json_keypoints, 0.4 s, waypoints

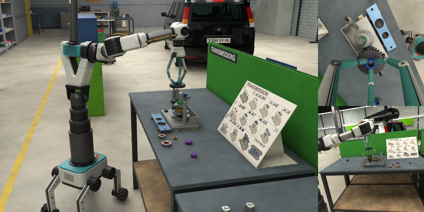R 52 -705 219, 0 0 -100, 35 94 0, 22, tips 0 -17 197, 14 10 198, -16 10 198. Base. Camera -1549 -1428 665, 84 44 -32, 46 -89 0
{"arm": {"points": [52.6, -705.4, 339.0, 45.0, -725.4, 219.1, 59.7, -685.6, 219.0], "thumb": [0.0, -17.1, 197.5], "index": [14.4, 9.6, 198.4], "middle": [-15.6, 9.6, 198.4]}, "base": [0.0, 0.0, 0.000]}

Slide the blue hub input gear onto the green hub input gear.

{"arm": {"points": [52.9, -706.5, 307.6, 43.8, -730.2, 187.6, 61.4, -682.7, 187.6], "thumb": [0.0, 10.0, 187.4], "index": [-24.5, -12.5, 177.4], "middle": [23.3, -12.5, 177.4]}}
